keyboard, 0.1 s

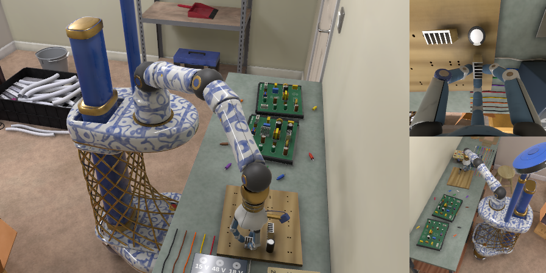R 131 892 672, -1 100 1, -65 0 -76, 18, tips 0 -17 147, 15 9 147, -14 8 147. Base. Camera 940, 0 61 79, 100 0 0

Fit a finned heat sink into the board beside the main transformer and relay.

> x17 thumb 0 2 -2 index -2 -1 -2 middle 2 -1 -2
